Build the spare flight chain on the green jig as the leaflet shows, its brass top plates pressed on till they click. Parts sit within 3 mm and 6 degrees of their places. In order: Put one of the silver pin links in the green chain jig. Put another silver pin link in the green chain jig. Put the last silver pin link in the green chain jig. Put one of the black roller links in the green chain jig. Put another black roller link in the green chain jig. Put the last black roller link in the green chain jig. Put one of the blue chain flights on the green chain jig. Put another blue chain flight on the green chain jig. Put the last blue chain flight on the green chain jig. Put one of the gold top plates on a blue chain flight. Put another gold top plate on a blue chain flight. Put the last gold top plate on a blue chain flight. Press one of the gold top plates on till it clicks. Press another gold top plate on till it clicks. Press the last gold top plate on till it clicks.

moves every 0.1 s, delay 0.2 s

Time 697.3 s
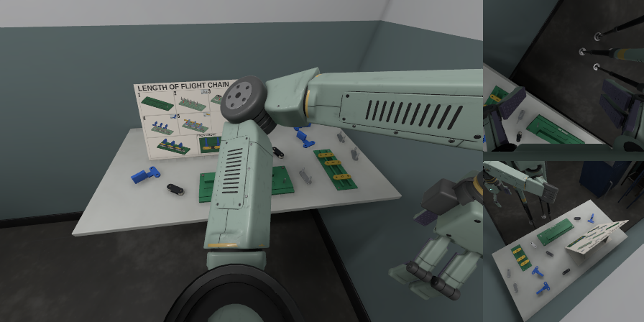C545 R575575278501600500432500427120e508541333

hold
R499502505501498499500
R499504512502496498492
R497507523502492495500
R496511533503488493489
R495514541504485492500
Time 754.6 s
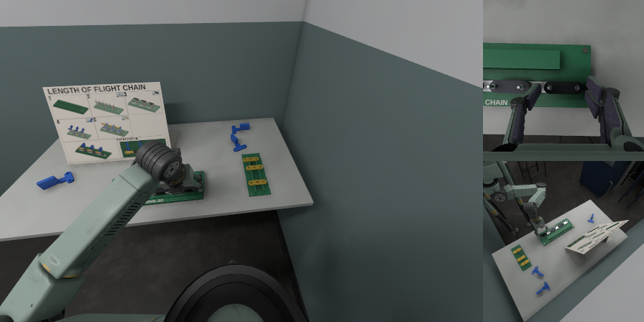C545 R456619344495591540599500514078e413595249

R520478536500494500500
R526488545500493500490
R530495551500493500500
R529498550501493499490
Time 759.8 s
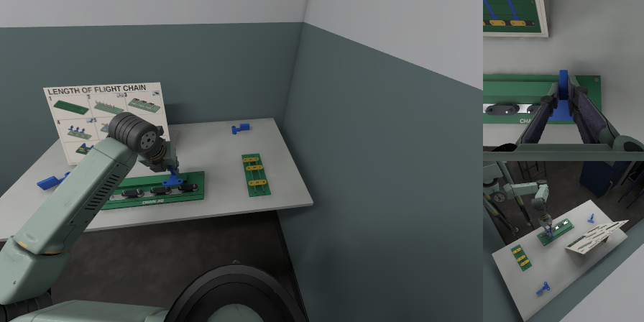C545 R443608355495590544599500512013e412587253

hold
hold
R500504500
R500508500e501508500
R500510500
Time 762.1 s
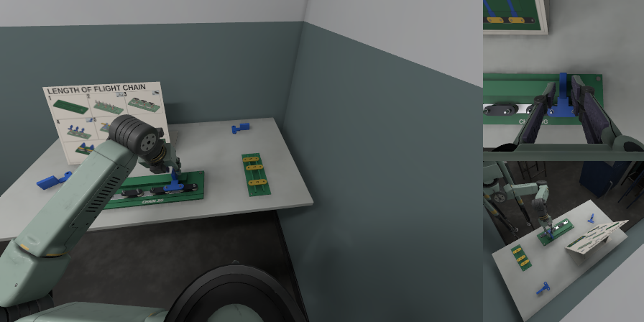C545 R443607356495590544599500512028e412587254

R532496544499500502500
R532499544500500502504
R534501546
R534502545500500500504
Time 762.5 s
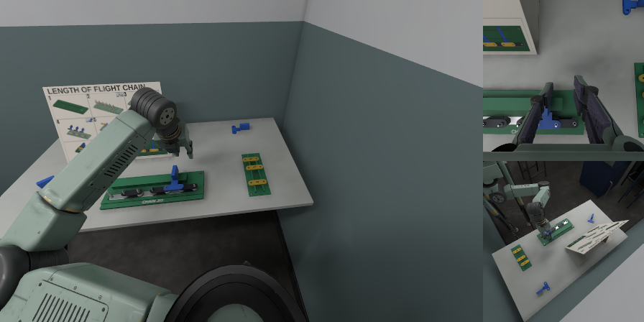C545 R453600369493591542599502512037e413578272

R534503546
R534503546501501499504
R533505545502501499500e526501542
R532505544502501499505
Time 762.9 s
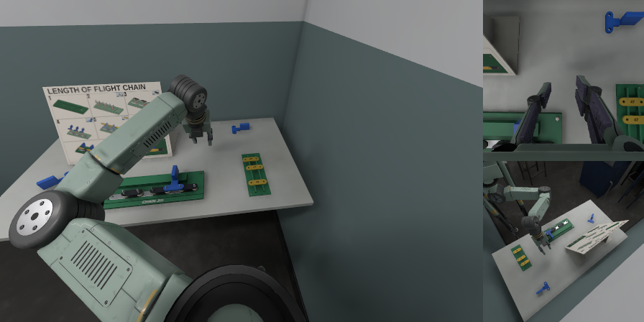C545 R465601386493591541599502512044e422573293

R534507546502501499500
R533508546502500499505
R534508546502500499500
R533508545502501500504
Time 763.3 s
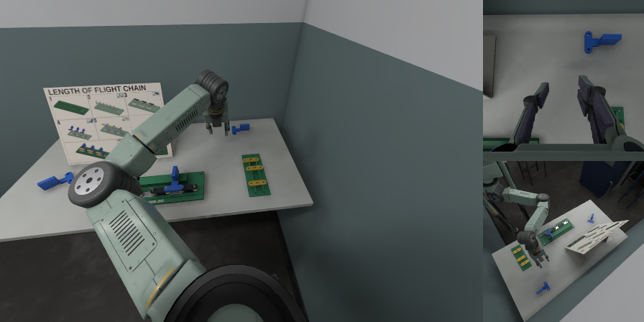C545 R481604406494590542599501511052e434573310

R533509545502501500500
R532510544502500500504
R530512542
R528514540
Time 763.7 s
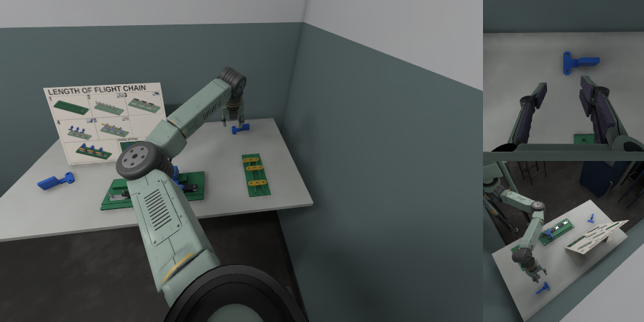C545 R495607425496590544599500510059e450572324

R521515530
R513515519
R505510509
hold
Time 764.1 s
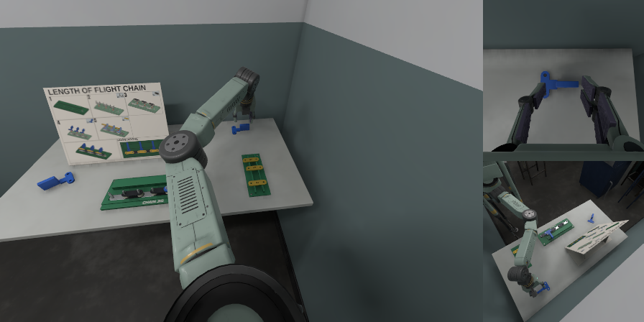C545 R506612440496590544599500511063e469572334

R499501500501501500500
R499500500
hold
R500501500
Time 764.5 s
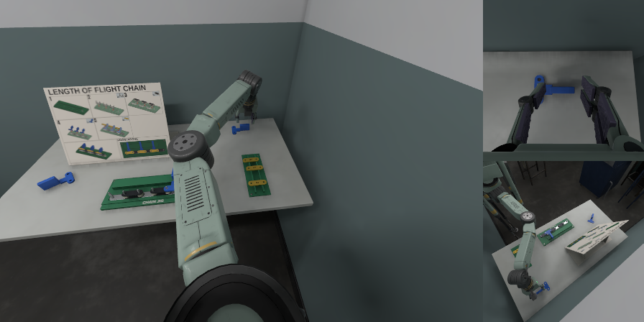C545 R508614442495589545599500510063e471574335

R500507500
R499513500
R500516500
R500515500500500500460
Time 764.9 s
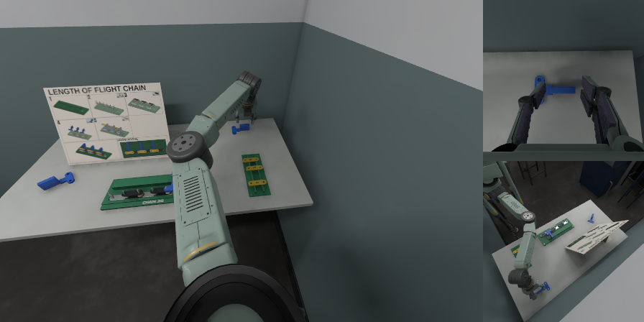C545 R508614442496589545600500510063e471574335

R499509499500500500460
R498504500500500500460
R499501500500500500460
R500501500500500500460
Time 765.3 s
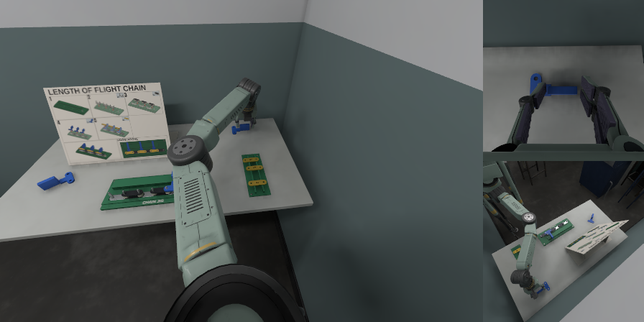C545 R508620442496589545600500510061e470577334

R500501500500500500490
R499501500500500500490
R500501500500499500490
hold
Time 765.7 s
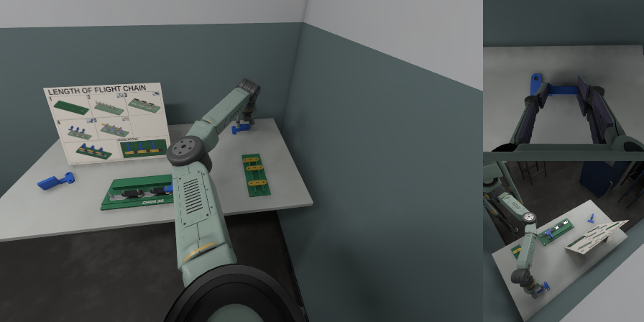C545 R507621442496589545600500510049e470577334

hold
R498492498
R494484495499498499500
R484477485499492498500
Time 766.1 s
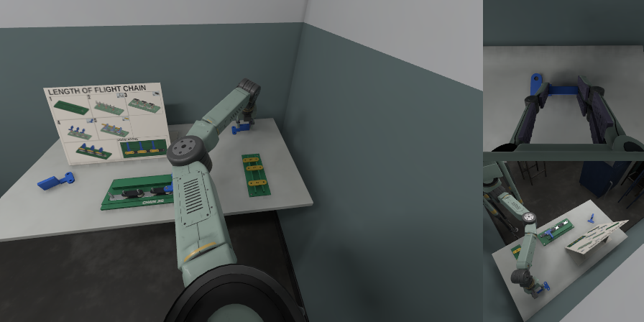C545 R507621442495589545599500511049e470577334

R475476474499487496500
R467480467499484494500
R463484464498483494500e461501478
R463488463497482494500
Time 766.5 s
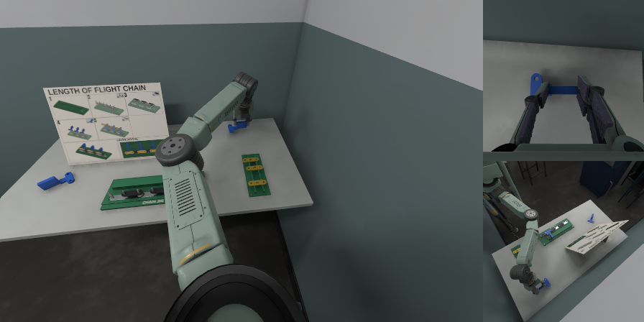C545 R502613437494589544598497520049e463574331

R463489463497481494500
R463489463498481495500
R462490462498481495500
R461491462498481496500
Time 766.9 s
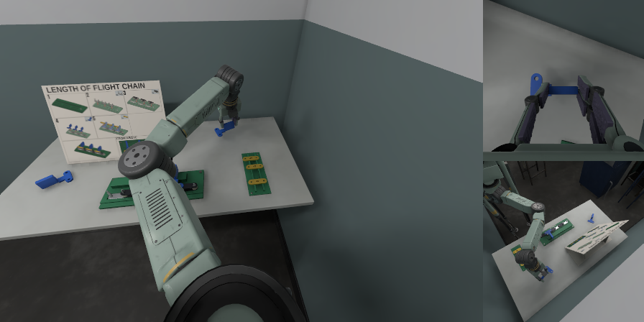C545 R486606422491591540589489544049e447572322

R462492463498481496500
R463492462498481497500
R463493463499481497500e478503474
R462493463499480498500e478496471
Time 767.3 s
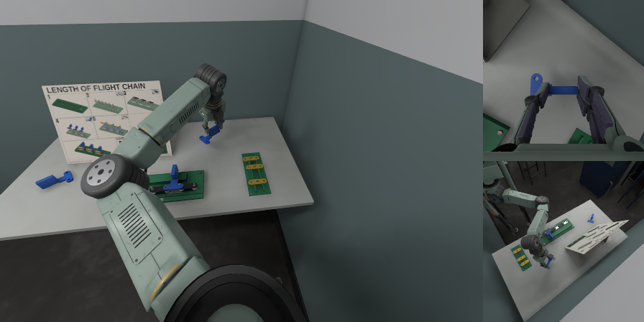C545 R471602406486592536574485566049e435572310

R463494463498480499500e479482468
R464495463497480500500e481471466
R464495463497481500500e484467465
R465496465496481501500e489469470
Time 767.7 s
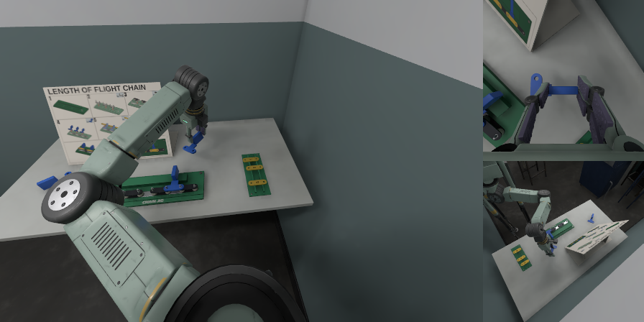C545 R456601391480593530552484584049e425571298

R466497466495481502500e493470473
R467497467495482504500e496471476
R467497467495482505500e497478479
R467498467495482506500
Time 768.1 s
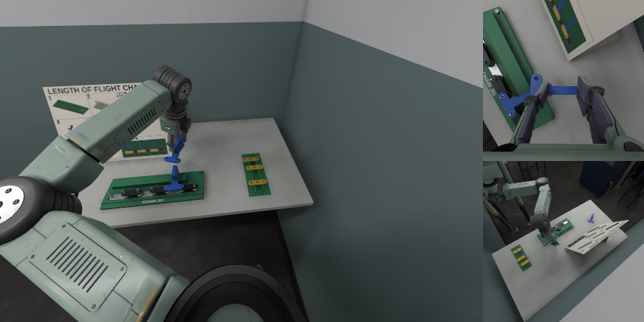C545 R441599377472594519528489595049e420559285

R468502468495482506500
R469508470496483507500e500482483
R473515472497485506500e500484484
R481519480498490505500e499494490
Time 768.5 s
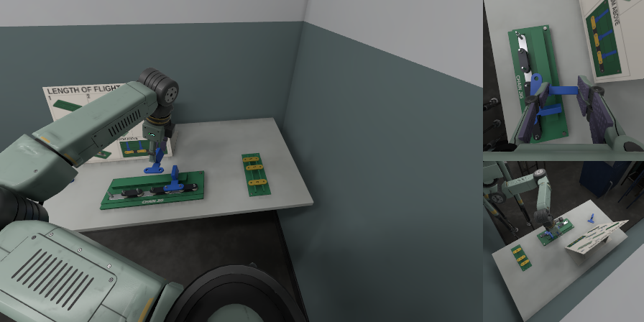C545 R428598363461592505503496600049e418552277

R490520490499494502500
R497515497499498501500
R500508499
R501503500
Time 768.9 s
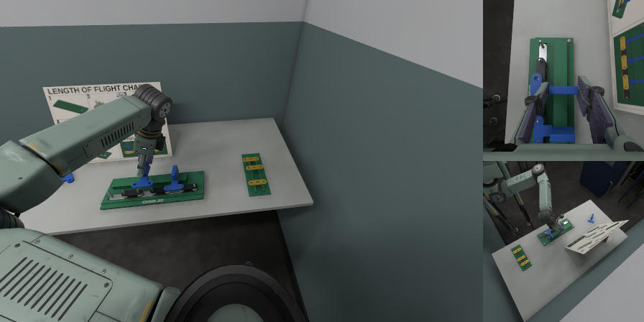C545 R419605355455589495488499599049e418549272

hold
hold
hold
R500504500
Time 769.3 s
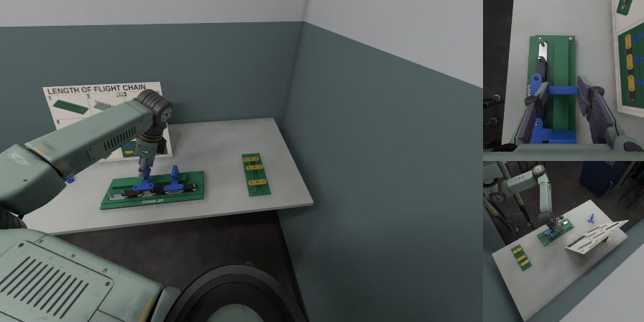C545 R419608355455589495487499599049e418550272

R500508500501500500500
R500510500
R500509500
hold
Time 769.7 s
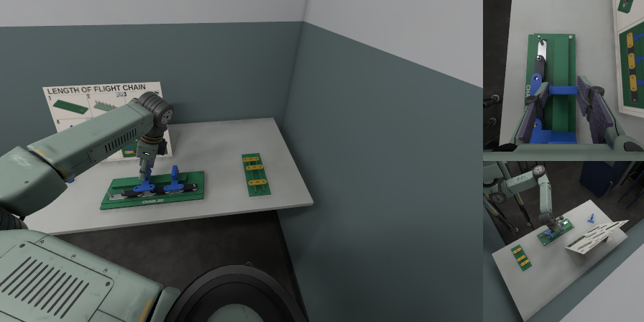C545 R419610355455589495487499599049e417550272

R500502500
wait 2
R500501500
R500503500500500500511
hold
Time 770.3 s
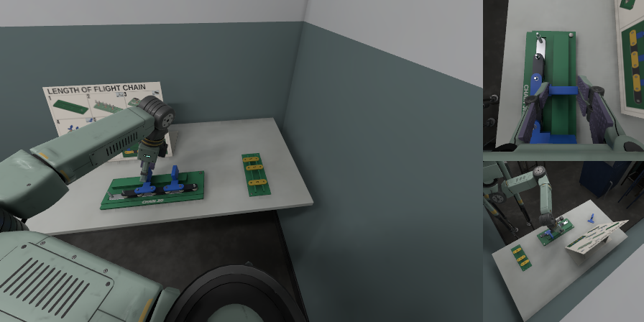C545 R419612355455589496487498599049e417552272

hold
hold
hold
hold
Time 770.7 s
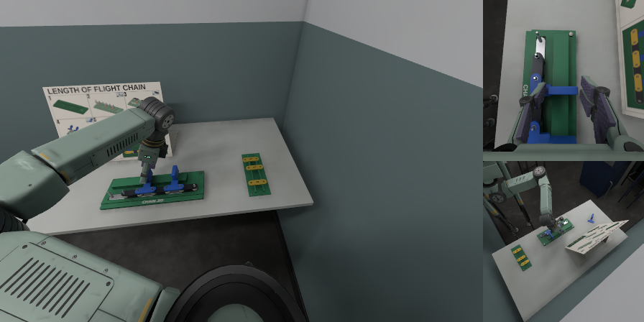C545 R419612355455589496487498599060e417552272

R500493500
R499486500500499500497
R494479502500497499500
R488479504500493498492
R480483508501489498500
R475490509501486498495
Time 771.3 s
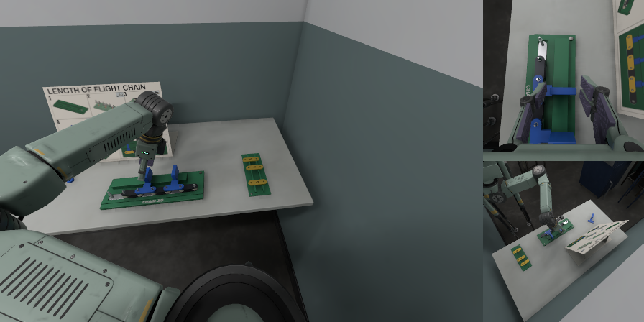C545 R418608355455589495485498599057e417550272

R474494510500485498500
R477497509500486498497
R482498507500489499500
R487499505501493500500
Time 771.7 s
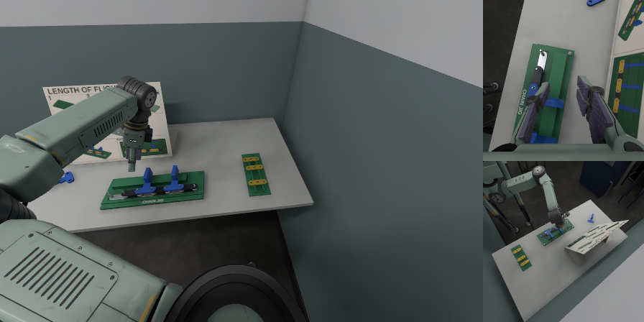C545 R409602358460591488468499595048e419549277

R493499502
R497499500500499501500
hold
hold
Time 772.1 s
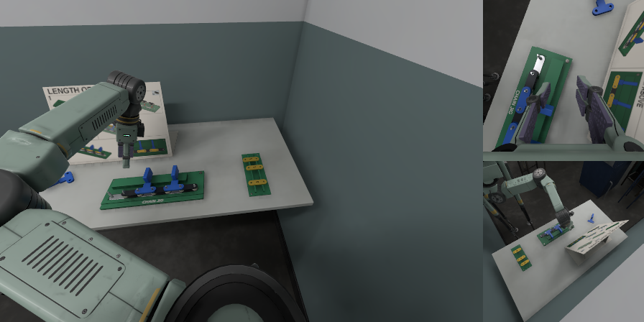C545 R404602361463592484457499590046e420550280

hold
R500500500 B500503500
B499509500
B498516500
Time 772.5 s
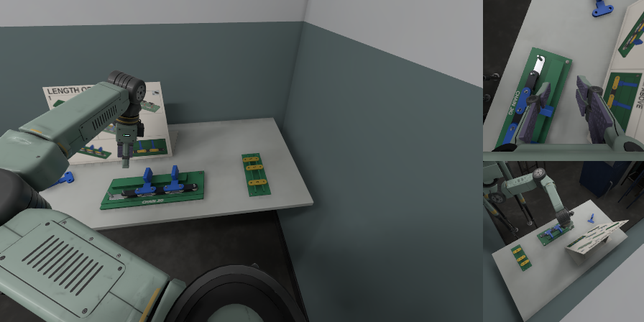C545 R403602361463591483457499590046e420550281

R499501500 B497521500
B497527500
B496532500
B496536500
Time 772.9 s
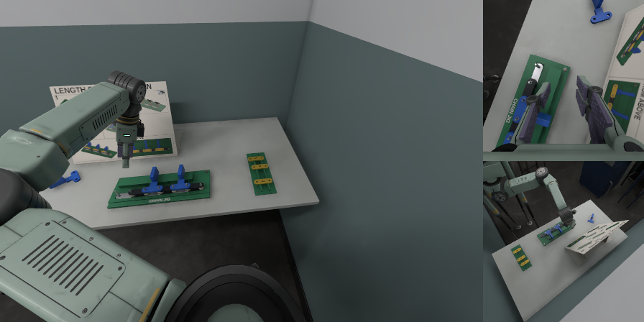C545 R403602361462591483457499590046e420550281

B495540500
B495542500
B494544500
B494544500
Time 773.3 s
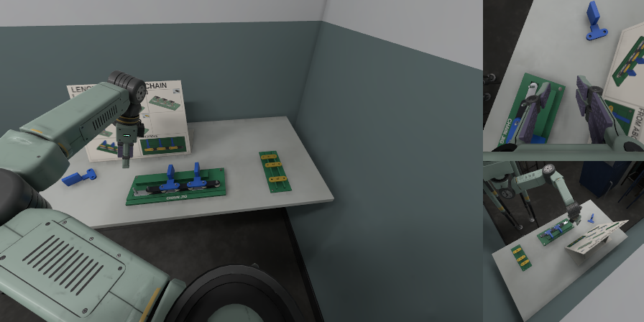C545 R403602361462591483457499590046e422550281

B495543500
B495542500
B495540500
B495537500
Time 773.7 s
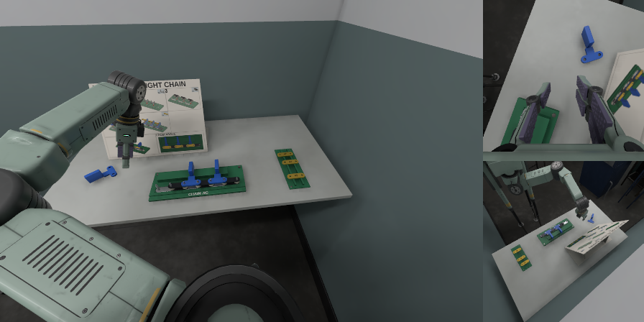C545 R403602361463591483457499590046e420550281

B496533500
B497528500
B498522500
B498517500
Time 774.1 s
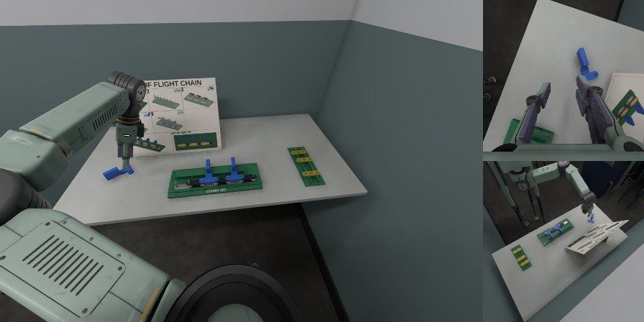C545 R403602361463591483457499590046e422550281

B499511500
hold
hold
hold
